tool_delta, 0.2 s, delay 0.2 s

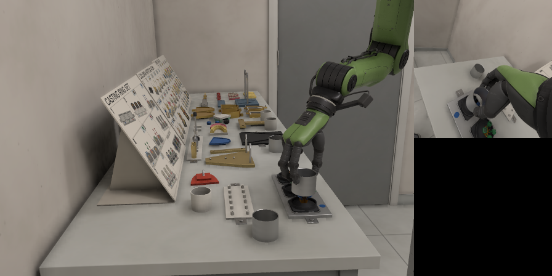R 199 318 764, 0 100 0, -86 0 -51, 46, tips 15 15 124, 24 77 125, 6 77 125, -10 43 56. Base. Camera 406, -1 28 96, 100 4 0

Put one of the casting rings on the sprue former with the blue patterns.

R501500519500493489485t501509499i500495500m500496499r500499500 B500500500
